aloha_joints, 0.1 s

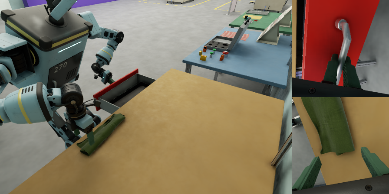R joints 108 65 -82 113 85 -90 -31, 465 -336 878, 1 -1 -100, 98 -21 1, 80. L joints 55 73 -125 131 -74 -77 30, 221 295 708, 87 -18 -47, -46 11 -88, 12. Torso joints 384. Base. Camera 895 -703 1438, -31 75 -58, 92 38 -1
[0.954, 1.275, -2.177, 2.287, -1.284, -1.348, 0.532, 0.11, 1.886, 1.135, -1.436, 1.966, 1.479, -1.570, -0.535, 0.73, 0.384, 0.000, 0.000, 0.000]

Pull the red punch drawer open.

[0.908, 1.273, -2.195, 2.290, -1.331, -1.382, 0.527, 0.00, 1.885, 1.138, -1.437, 1.966, 1.479, -1.568, -0.538, 0.73, 0.385, 0.000, 0.000, 0.000]
